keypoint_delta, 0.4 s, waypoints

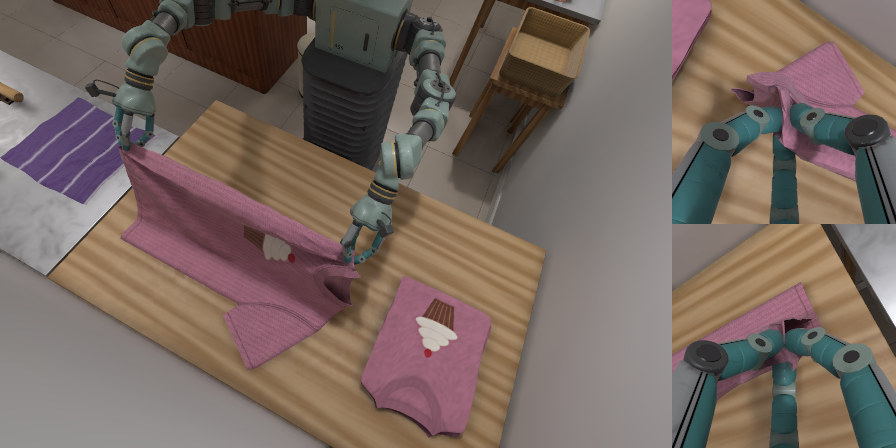R -477 747 586, -32 72 -62, -16 60 78, 3, tips 0 -9 146, 7 4 147, -10 6 146. L 90 746 296, -32 72 -62, -73 -60 -33, 4, tips 0 12 146, 5 -4 147, -10 -5 146. Base. Camera 1003, 6 89 45, 100 -7 0

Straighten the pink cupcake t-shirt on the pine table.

R495488490499475477491504507t500523485i470482474m526484480 L495488489480474484511504495t500476486i469519473m528516477 B500500500
